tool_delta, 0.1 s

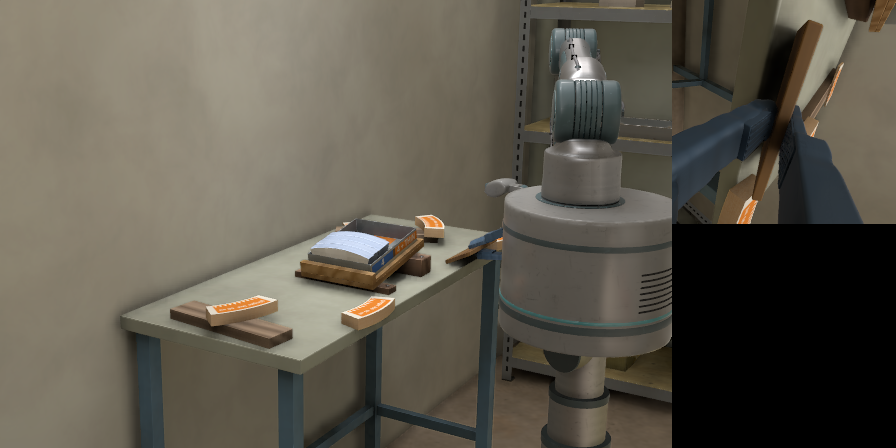R 348 671 2384, -75 45 49, -38 -89 24, 9. Camera 704, 0 25 97, 100 -1 0

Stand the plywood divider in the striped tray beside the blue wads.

R501512495501500500491
